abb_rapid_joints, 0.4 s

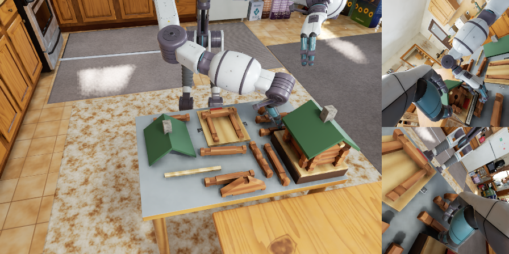R joints 96 -6 -86 59 104 -85 -134, 654 312 71, 14 40 -91, -98 -10 -20, 31, tips 21 32 154, 30 83 155, 6 84 155. L joints 5 70 31 139 59 -64 12, 553 397 313, 32 13 -94, -88 40 -25, 36, tips 21 -29 154, 30 -86 154, 6 -86 154. Torso joints 471. Base. Camera 1473 -38 823, -72 -2 -69, -2 100 0
T_ROB_R: MoveAbsJ [95.7,-5.8,-85.9,58.7,104.2,-84.6,-133.9], vmax, fine, tool0;
T_ROB_R: g_MoveTo 31.2;
T_ROB_R: Set_thumb [20.9,32.1,153.5];
T_ROB_R: Set_index [29.7,83.3,154.6];
T_ROB_R: Set_middle [6.1,84.1,154.8];
T_ROB_L: MoveAbsJ [4.8,69.5,30.7,138.6,59.2,-63.9,12.2], vmax, fine, tool0;
T_ROB_L: g_MoveTo 36.3;
T_ROB_L: Set_thumb [20.9,-29.4,153.6];
T_ROB_L: Set_index [29.5,-85.9,154.5];
T_ROB_L: Set_middle [5.8,-86.2,154.4];
Set_torso [470.6];
Set_base [0.0,0.0,0.0];

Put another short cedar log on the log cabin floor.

T_ROB_R: MoveAbsJ [93.4,-6.6,-86.2,55.9,102.6,-83.7,-136.4], vmax, fine, tool0;
T_ROB_R: g_MoveTo 31.4;
T_ROB_R: Set_thumb [21.0,31.8,153.6];
T_ROB_R: Set_index [29.7,83.4,154.6];
T_ROB_R: Set_middle [6.2,84.2,154.8];
T_ROB_L: MoveAbsJ [4.9,69.6,30.6,138.5,59.2,-63.8,12.2], vmax, fine, tool0;
T_ROB_L: Set_thumb [21.0,-29.4,153.6];
T_ROB_L: Set_index [29.5,-86.4,154.5];
T_ROB_L: Set_middle [5.8,-86.5,154.4];
